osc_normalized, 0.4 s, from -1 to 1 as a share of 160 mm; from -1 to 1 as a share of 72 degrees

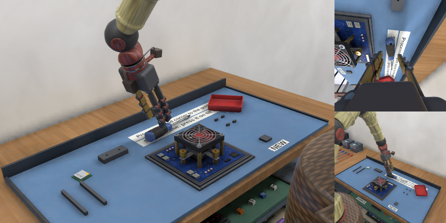R 631 176 85, 14 -35 -93, 93 36 0, 48. Camera -304 622 596, 80 -41 -43, -48 -88 -4

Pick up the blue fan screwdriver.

[0.003, 0.010, -0.082, 0.000, 0.000, 0.007, 0.27]
